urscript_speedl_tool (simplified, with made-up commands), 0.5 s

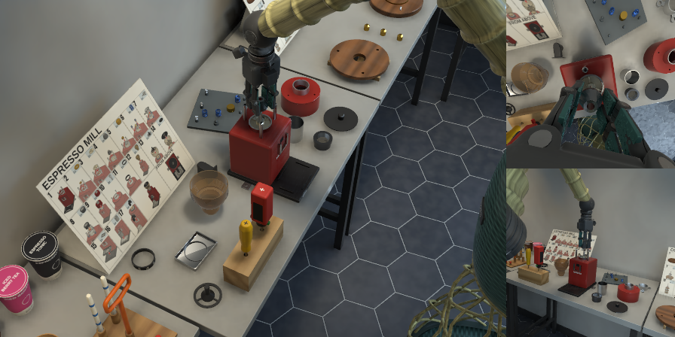R 14 1197 1272, 0 100 1, 84 0 55, 34. Base. Camera 1452, 0 75 66, 100 0 0

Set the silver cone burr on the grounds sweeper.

speedl(in_tool([0.002, 0.000, 0.016, 0.00, 0.00, 0.00]), a=5)
rq_move(188)
set_base([0.000, 0.000, 0.000])
